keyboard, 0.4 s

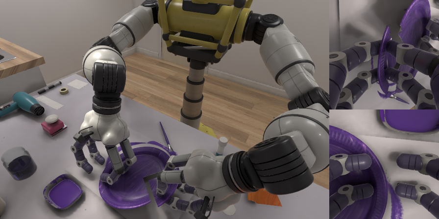R -204 598 408, -14 95 -29, -88 1 47, 40, tips 29 -32 211, 29 33 210, -29 33 211, -29 -32 210. L 26 559 327, -57 76 30, -68 -65 35, 0, tips 29 13 234, 29 -7 234, -29 -9 234, -29 12 234. Camera 610, 1 61 79, 100 -2 0

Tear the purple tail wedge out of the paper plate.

R> d3 r8 s1 ring 0 -2 0 L> d1
